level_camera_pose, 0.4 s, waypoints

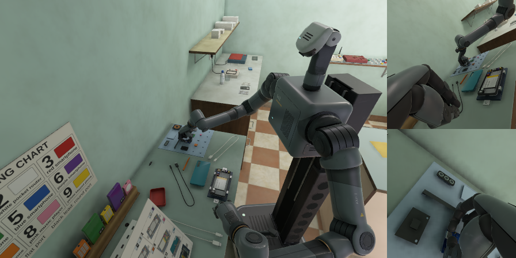R -69 854 1007, 14 99 -4, -88 14 45, 0, tips 17 34 108, 25 56 108, 6 44 72, -13 40 64. L 99 706 409, -10 90 42, 39 43 -82, 0, tips 16 -41 123, 24 -52 125, 6 -51 124, -13 -52 121. Base. Camera 1687, -2 60 80, 100 3 0
R483714502514599496412514545000t500500500i500500500m500500500r500500500 L525676352490590542539543418000t500500500i500500500m500500500r500500500 B500500500

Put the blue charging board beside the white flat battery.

R484709499t501507497i500496497m500500495r500500495 Lt500497500i500503499m500501500
